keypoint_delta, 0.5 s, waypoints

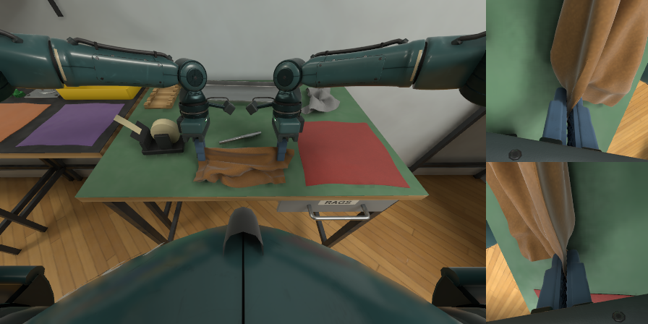R 107 369 334, 1 96 -26, 0 26 96, 3. L -118 370 335, 0 97 -25, 0 -25 -97, 4. Base. Head 0 50. Camera 1226, 0 77 64, 100 0 0

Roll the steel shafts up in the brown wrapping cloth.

R498516504501499495501501504 L502515504499501504499499496 E501500
